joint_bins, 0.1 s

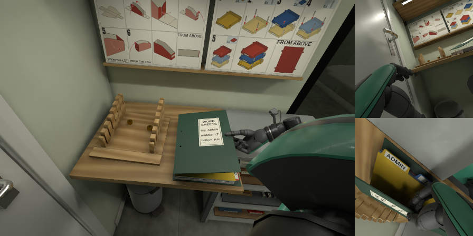R joints 67 111 -111 94 -2 52 -128, 310 -487 910, 69 72 6, 7 2 -100, 0, tips 15 38 124, 23 51 124, 8 52 124, -10 43 56, -22 41 51. L joints -48 14 15 105 133 -62 -110, 218 199 780, 44 -68 -59, -62 25 -75, 96, tips 15 12 123, 21 -106 124, 4 -106 125, -13 -107 122, -28 -104 102. Torso joints 289. Base. Head -38 36. Camera 104 -54 1354, 59 -49 -64, -61 -79 5

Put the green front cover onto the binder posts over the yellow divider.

128 128 128 128 128 128 128 0 128 128 128 128 128 128 128 128 128 128 128 128 128 128 128 128 128 128 128 128 128 128 255 128 128 128 128 128 128 128 128 128 128 128 128 128 128 128 128 128 128 128 128 128
